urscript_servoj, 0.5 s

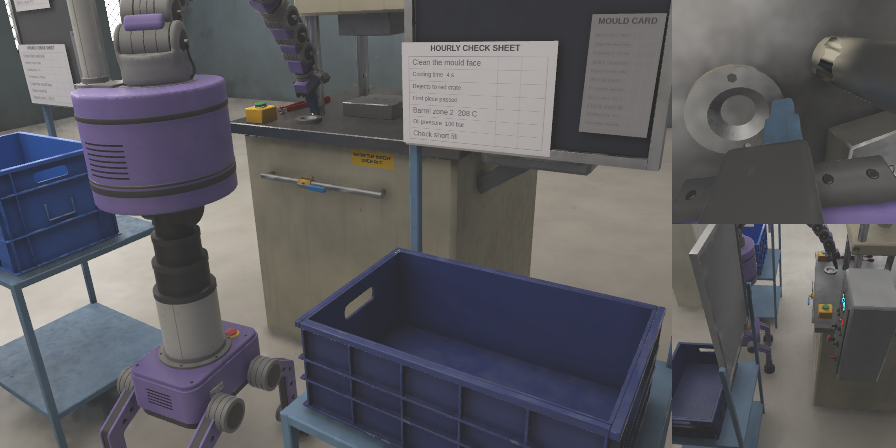R joints -23 24 19 14 -10 9 -98, 738 -5 917, 37 1 -93, 93 0 37, 0. Torso joints 211. Base. Camera -988 -1005 1278, 82 45 -37, 46 -89 -6
servoj([-0.3959, 0.4205, 0.3304, 0.2491, -0.1780, 0.1520, -1.7039])
rq_move(255)
set_torso([0.211])
set_base([0.000, 0.000, 0.0000])

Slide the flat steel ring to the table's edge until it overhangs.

servoj([-0.3855, 0.4330, 0.3192, 0.2440, -0.1290, 0.1490, -1.7310])
